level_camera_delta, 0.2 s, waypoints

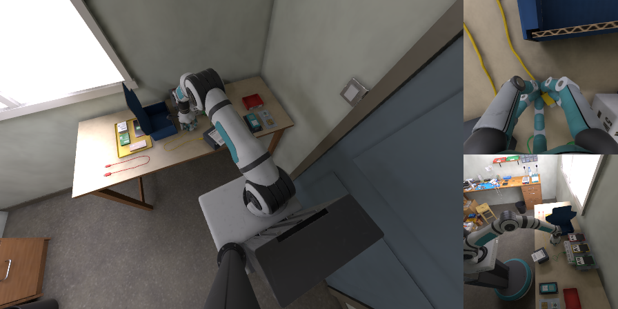R -280 828 630, -6 99 -8, 57 10 82, 19, tips 0 -12 145, 11 -3 144, 15 14 145, -15 14 145, -9 -2 144. Base. Camera 1692, 0 89 46, 100 0 0

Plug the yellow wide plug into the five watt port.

R500498500500500500486t500501499i498500499m495499499r505499499l502500499 B500500500
